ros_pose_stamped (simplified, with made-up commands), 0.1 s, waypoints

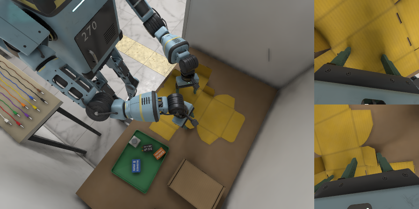R 609 -124 54, 36 10 -93, -10 -98 -15, 59. L 530 39 17, 16 -21 -96, -79 -61 0, 90. Base. Camera 608 -405 876, -21 33 -92, 89 46 -4
right_pose: {position: {x: 0.6085, y: -0.1240, z: 0.0540}, orientation: {x: -0.979, y: 0.065, z: -0.181, w: 0.064}}
right_gripper: {position: 0.0589}
left_pose: {position: {x: 0.5298, y: 0.0390, z: 0.0168}, orientation: {x: 0.889, y: -0.438, z: 0.120, w: 0.059}}
left_gripper: {position: 0.0901}
base: {forward: 0.0000, left: 0.0000, turn_left: 0.000}

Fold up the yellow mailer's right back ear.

right_pose: {position: {x: 0.6115, y: -0.1061, z: 0.0619}, orientation: {x: -0.976, y: 0.065, z: -0.182, w: 0.103}}
right_gripper: {position: 0.0483}
left_pose: {position: {x: 0.5287, y: 0.0403, z: 0.0023}, orientation: {x: 0.889, y: -0.439, z: 0.116, w: 0.060}}
left_gripper: {position: 0.0904}
base: {forward: 0.0000, left: 0.0002, turn_left: 0.001}
